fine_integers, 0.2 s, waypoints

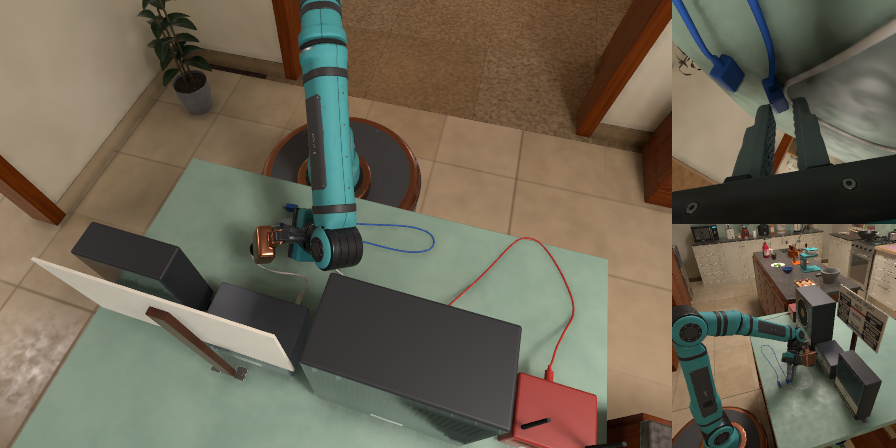R 474 33 27, -36 -71 -60, 81 9 -59, 16. Camera 903 339 881, -47 -20 -86, -31 95 -4
47390,3298,2719,15425,22195,-13364,1628

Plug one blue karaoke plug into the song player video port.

47728,3343,2760,16097,21100,-10913,1626
